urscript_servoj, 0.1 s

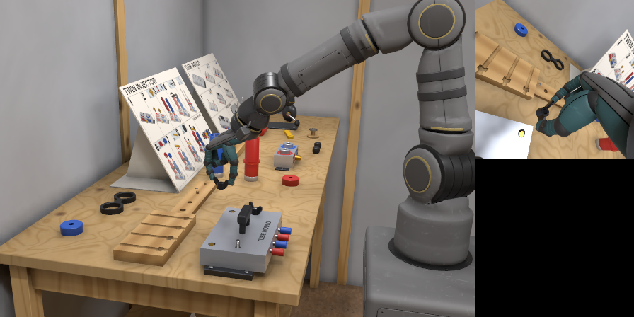R joints 53 2 50 122 -30 24 41, 481 -51 119, 0 0 -100, 93 -37 0, 24, tips 13 13 105, 13 61 105, 5 38 52. Torso joints 465. Base. Camera 218 947 476, 21 -93 -29, -97 -23 2
servoj([0.9319, 0.0318, 0.8654, 2.1253, -0.5247, 0.4222, 0.7196])
rq_move(181)
set_thumb([0.013, 0.013, 0.105])
set_index([0.013, 0.061, 0.105])
set_middle([0.005, 0.038, 0.052])
set_torso([0.465])
set_base([0.000, 0.000, 0.0000])

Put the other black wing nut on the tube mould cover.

servoj([0.8425, -0.0992, 0.9656, 2.2070, -0.5857, 0.5328, 1.0754])
rq_move(229)
set_thumb([0.013, 0.024, 0.103])
set_index([0.014, 0.051, 0.103])
set_middle([0.005, 0.037, 0.053])
